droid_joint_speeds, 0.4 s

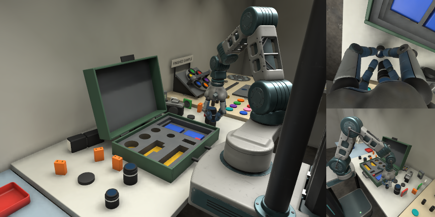R joints 91 -54 22 116 0 42 -13, 334 -374 79, -1 1 -100, 91 -41 -1, 30, tips 0 -26 156, 22 0 155, 0 23 155, -24 0 155. Torso joints 591. Base. Camera -92 680 563, 53 -76 -38, -81 -58 4

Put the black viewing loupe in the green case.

[0.00, 0.00, 0.10, 0.04, 0.00, -0.16, -0.01, 0.77, 0.000, -0.016, 0.007, 0.034, 0.000, 0.012, 0.000, 0.032, 0.012, -0.029, 0.000, 0.012, 0.000, 0.000, 0.000, 0.000]
